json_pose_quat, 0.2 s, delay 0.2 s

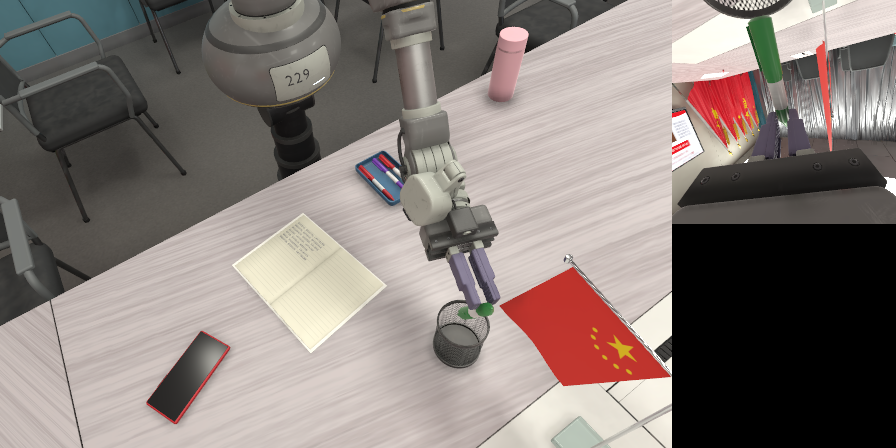R 796 -80 223, 92 -35 -18, 35 94 0, 16. Camera 955 -345 762, -56 25 -79, 53 84 -11
{"arm": {"position": [0.796, -0.080, 0.223], "rotation": [0.629, 0.137, 0.756, -0.115], "gripper": 0.016}}

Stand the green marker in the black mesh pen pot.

{"arm": {"position": [0.791, -0.078, 0.165], "gripper": 0.014}}
